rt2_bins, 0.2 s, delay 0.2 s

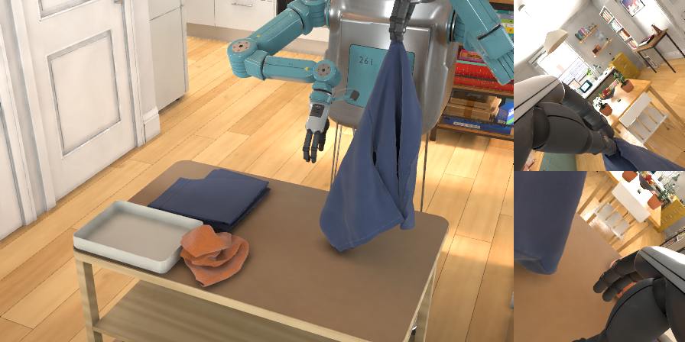R 436 -79 1003, 0 0 -100, 100 0 0, 60, tips 15 9 124, 21 84 125, 4 84 126. L 504 132 1384, 42 -11 -90, -87 23 -43, 0, tips 15 -44 126, 22 -58 126, 4 -54 126. Base. Camera 2005 471 1829, -80 -37 -47, -42 91 0

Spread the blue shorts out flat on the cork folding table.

0 128 128 128 128 128 128 95 128 128 128 128 128 128 128 128 128 128 128 128 128 128 128 255 128 128 128 128 128 128 128 128 128 128 128 128
